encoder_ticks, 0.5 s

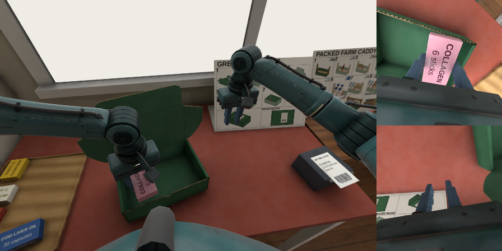R joints 65 35 -58 85 68 -104 35, 525 -217 170, -1 0 -100, -10 99 1, 26. L joints 94 29 -110 114 86 -72 106, 370 83 123, -1 1 -100, -34 94 1, 53. Torso joints 441. Base. Head -8 44. Camera 111 -11 572, 71 -10 -70, -14 -99 0
2783,2450,1394,3010,2820,862,2444,26,3114,2378,791,3350,3021,1227,3249,53,441,0,0,2048,1959,2552

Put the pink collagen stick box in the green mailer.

2787,2449,1395,3011,2821,858,2445,26,3060,2181,813,3079,3058,1235,3125,43,438,0,0,2048,1959,2552
